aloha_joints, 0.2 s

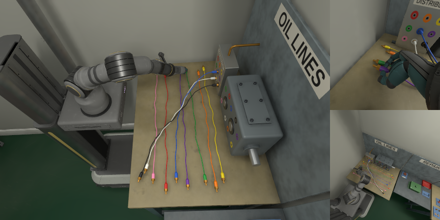R joints 27 53 54 122 31 -30 -21, 474 240 18, 3 55 -83, 100 -8 -2, 1, tips 15 29 90, 16 49 91, 5 37 58. Torso joints 571. Base. Camera 431 -516 810, -5 54 -84, 100 -1 -7
[0.471, 0.926, 0.949, 2.135, 0.537, -0.515, -0.363, 0.01, 0.015, 0.029, 0.090, 0.016, 0.049, 0.091, 0.005, 0.037, 0.058, 0.571, 0.000, 0.000, 0.000]

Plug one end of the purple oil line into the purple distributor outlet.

[0.493, 0.773, 1.017, 2.163, 0.854, -0.540, -0.288, 0.00, 0.015, 0.034, 0.088, 0.016, 0.044, 0.090, 0.005, 0.037, 0.055, 0.571, 0.000, 0.000, 0.000]
